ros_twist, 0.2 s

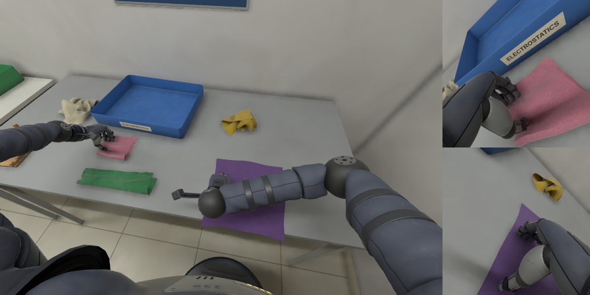R 388 79 14, 2 -1 -100, 100 3 2, 90, tips 14 -6 124, 21 99 125, 4 100 125, -13 99 122, -28 98 106. L 536 605 16, 1 0 -100, -100 -3 -1, 38, tips 15 -20 124, 21 -74 125, 4 -72 125, -12 -69 121, -28 -71 109. Base. Head 10 52. Camera 123 12 642, 61 11 -79, 17 -98 0

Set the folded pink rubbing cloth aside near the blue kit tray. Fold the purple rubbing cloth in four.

right_twist: {linear: {x: -0.007, y: -0.002, z: 0.000}, angular: {x: 0.00, y: 0.00, z: 0.00}}
right_gripper: {position: 0.090}
right_thumb: {thumb_x: 0.000, thumb_y: 0.000, thumb_z: 0.000}
right_index: {index_x: 0.000, index_y: 0.000, index_z: 0.000}
right_middle: {middle_x: 0.000, middle_y: 0.000, middle_z: 0.000}
right_ring: {ring_x: 0.000, ring_y: 0.000, ring_z: 0.000}
right_little: {little_x: 0.000, little_y: 0.000, little_z: 0.000}
left_twist: {linear: {x: 0.000, y: 0.000, z: 0.000}, angular: {x: 0.00, y: 0.00, z: 0.00}}
left_gripper: {position: 0.050}
left_thumb: {thumb_x: 0.002, thumb_y: 0.013, thumb_z: 0.000}
left_index: {index_x: 0.000, index_y: -0.014, index_z: 0.000}
left_middle: {middle_x: 0.000, middle_y: -0.024, middle_z: 0.002}
left_ring: {ring_x: 0.000, ring_y: -0.035, ring_z: 0.000}
left_little: {little_x: 0.002, little_y: -0.030, little_z: 0.000}
cmd_vel: {linear: {x: 0.000, y: 0.000}, angular: {z: 0.00}}
head: {pan: 0.00, tilt: 0.00}
